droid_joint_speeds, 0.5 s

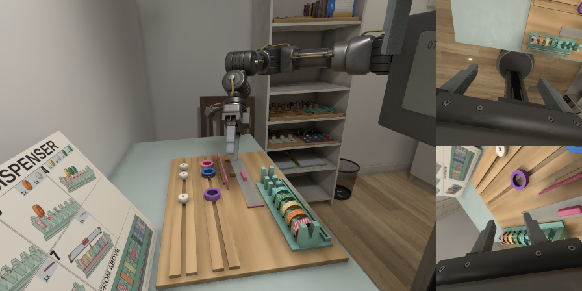R joints 87 46 -87 108 -52 8 -9, 544 -149 138, 15 63 -76, -24 -72 -65, 52. L joints 157 25 -117 123 -60 53 -173, 365 174 391, 0 0 -100, 0 -100 0, 110. Torso joints 703. Camera 607 422 389, -4 -93 -37, -100 6 -4

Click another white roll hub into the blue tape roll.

[0.04, -0.05, -0.32, -0.88, 0.40, 0.77, -2.37, 0.53, 0.00, 0.00, 0.00, 0.00, 0.00, -0.01, 0.00, 0.00, 0.002]
